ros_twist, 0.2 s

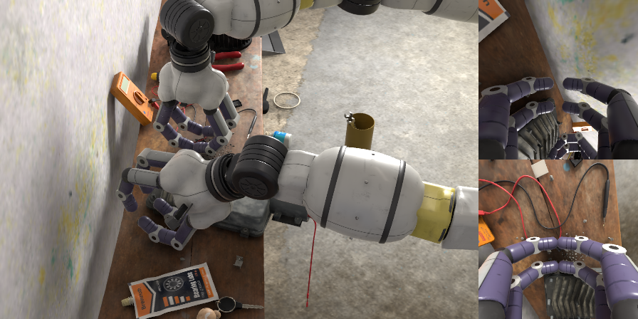R 1066 -308 12, -2 -3 -100, -81 59 0, 0, tips 29 -13 210, 29 10 210, -29 11 210, -29 -11 210. L 1238 -112 52, 59 -52 -62, 42 -46 78, 18, tips 29 21 211, 29 -22 211, -29 -22 211, -29 22 211. Camera 1301 827 1035, -21 -70 -68, -95 30 -2

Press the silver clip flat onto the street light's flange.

right_twist: {linear: {x: 0.000, y: 0.001, z: 0.000}, angular: {x: 0.00, y: 0.00, z: 0.00}}
right_gripper: {position: 0.000}
right_thumb: {thumb_x: 0.000, thumb_y: 0.006, thumb_z: -0.001}
right_index: {index_x: 0.000, index_y: 0.000, index_z: 0.000}
right_middle: {middle_x: 0.000, middle_y: 0.000, middle_z: 0.000}
right_ring: {ring_x: 0.000, ring_y: 0.000, ring_z: 0.000}
left_twist: {linear: {x: -0.001, y: 0.003, z: 0.004}, angular: {x: 0.00, y: 0.00, z: 0.00}}
left_gripper: {position: 0.018}
left_thumb: {thumb_x: 0.000, thumb_y: 0.000, thumb_z: 0.000}
left_index: {index_x: 0.000, index_y: 0.000, index_z: 0.000}
left_middle: {middle_x: 0.000, middle_y: 0.000, middle_z: 0.000}
left_ring: {ring_x: 0.000, ring_y: 0.000, ring_z: 0.000}
